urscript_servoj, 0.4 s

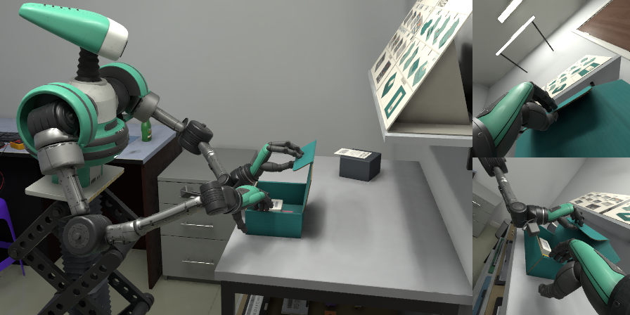R joints 27 21 -1 95 79 -79 -57, 530 -146 64, 20 44 -88, 33 81 48, 62, tips 15 8 125, 21 85 126, 4 86 125, -12 86 122, -28 88 109. L joints 60 19 -82 82 -76 -73 116, 637 -6 185, 100 -3 -2, -2 -1 -100, 4, tips 15 -39 124, 22 -57 126, 3 -60 129, -13 -57 122, -27 -58 109. Torso joints 257. Base. Camera 721 -1409 636, -17 94 -30, 98 18 -1
servoj([0.4635, 0.3734, -0.0135, 1.6634, 1.3811, -1.3787, -0.9992]) # right
rq_move(90) # right
set_thumb([0.015, 0.008, 0.125]) # right
set_index([0.021, 0.085, 0.126]) # right
set_middle([0.004, 0.086, 0.125]) # right
set_ring([-0.012, 0.086, 0.122]) # right
set_little([-0.028, 0.088, 0.109]) # right
servoj([1.0445, 0.3329, -1.4225, 1.4263, -1.3188, -1.2712, 2.0167]) # left
rq_move(243) # left
set_thumb([0.015, -0.039, 0.124]) # left
set_index([0.022, -0.057, 0.126]) # left
set_middle([0.003, -0.060, 0.129]) # left
set_ring([-0.013, -0.057, 0.122]) # left
set_little([-0.027, -0.058, 0.109]) # left
set_torso([0.257])
set_base([0.000, 0.000, 0.0000])

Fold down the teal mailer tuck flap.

servoj([0.4667, 0.3767, -0.0192, 1.6546, 1.3738, -1.3854, -0.9952]) # right
rq_move(129) # right
set_index([0.021, 0.085, 0.125]) # right
set_middle([0.004, 0.073, 0.124]) # right
set_little([-0.028, 0.088, 0.110]) # right
servoj([1.0366, 0.3857, -1.3574, 1.6013, -1.1363, -1.2129, 1.8338]) # left
rq_move(239) # left
set_thumb([0.015, -0.037, 0.124]) # left
set_index([0.021, -0.058, 0.126]) # left
set_middle([0.004, -0.061, 0.129]) # left
set_ring([-0.013, -0.058, 0.122]) # left
set_little([-0.027, -0.059, 0.109]) # left
